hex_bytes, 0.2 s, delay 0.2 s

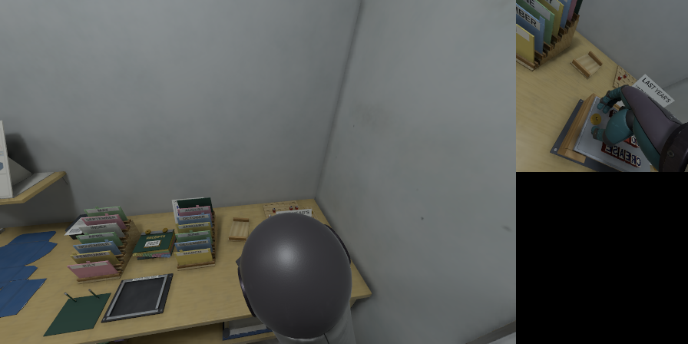R 22 666 386, -2 100 2, -11 -2 99, 35, tips 15 22 124, 23 72 125, 6 72 125, -10 40 66, -21 39 60. Base. Camera 785, 0 54 84, 100 0 0

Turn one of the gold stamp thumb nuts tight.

7F98018428067F735AA0A800800800800800800800800800800800800800800800800800800
